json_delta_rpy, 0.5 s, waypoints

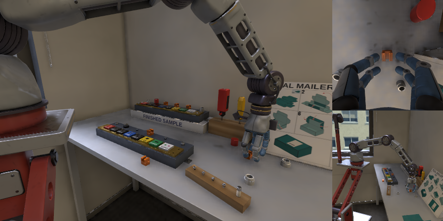R 128 -687 26, 1 0 -100, 31 -95 0, 35, tips 18 -25 146, 18 26 147, -18 26 146, -18 -26 146. Camera -221 -188 324, 88 -39 -25, -41 -91 -1

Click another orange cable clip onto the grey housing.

{"arm": {"position": {"x": -0.2, "y": 0.2, "z": -5.0}, "rotation": {"roll": -0.1, "pitch": 0.0, "yaw": 0.0}, "grip": 0.11, "thumb": {"thumb_x": 0.6, "thumb_y": 9.5, "thumb_z": 0.0}, "index": {"index_x": 0.0, "index_y": -10.0, "index_z": 0.0}, "middle": {"middle_x": 0.0, "middle_y": -9.7, "middle_z": 0.0}, "ring": {"ring_x": 0.0, "ring_y": 10.2, "ring_z": 0.0}}}
